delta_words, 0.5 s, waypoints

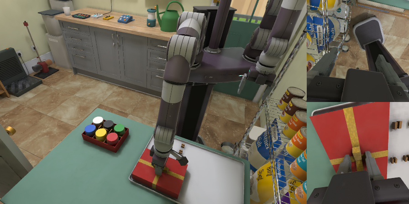R 58 679 388, 0 100 1, 40 -1 92, 36. L 474 461 642, 0 100 1, -92 0 39, 94. Base. Camera 738, 3 64 77, 100 -4 0

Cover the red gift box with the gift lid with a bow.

R right 1 down 1 away 1 tipaway 0 close 36 L right 0 B500500500
